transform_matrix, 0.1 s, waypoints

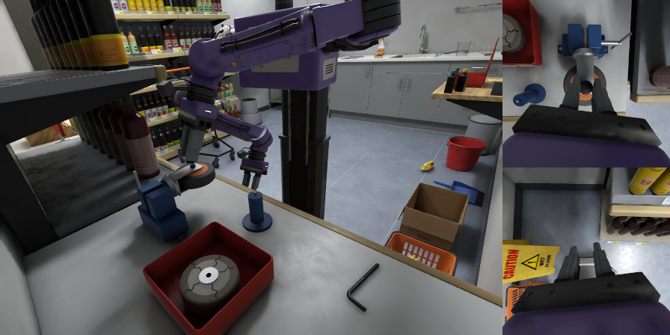R 306 -19 746, 50 2 -87, 11 -99 4, 28. L 589 52 1030, 39 -11 -91, -28 -96 -1, 25. Base. Camera 912 505 1252, -69 -57 -45, -60 79 -8
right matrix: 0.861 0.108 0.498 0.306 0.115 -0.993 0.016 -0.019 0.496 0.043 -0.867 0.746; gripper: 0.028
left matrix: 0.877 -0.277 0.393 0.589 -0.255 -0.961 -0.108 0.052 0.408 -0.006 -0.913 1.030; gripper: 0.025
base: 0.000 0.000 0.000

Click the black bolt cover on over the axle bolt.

right matrix: 0.856 0.109 0.505 0.306 0.117 -0.993 0.016 -0.018 0.503 0.045 -0.863 0.746
left matrix: 0.879 -0.277 0.389 0.588 -0.253 -0.961 -0.113 0.052 0.405 0.001 -0.914 1.024; gripper: 0.000
